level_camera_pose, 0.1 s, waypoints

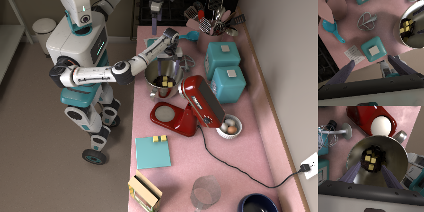R 82 1023 937, 0 100 0, -99 0 -10, 81. L 17 918 1214, 0 100 0, -21 0 -98, 128. Base. Camera 1186, 3 82 57, 100 -3 0
R521756484500600500401500490081 L504730553500600500479500402128 B500500500

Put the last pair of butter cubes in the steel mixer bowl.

R514746478500600500400500491081
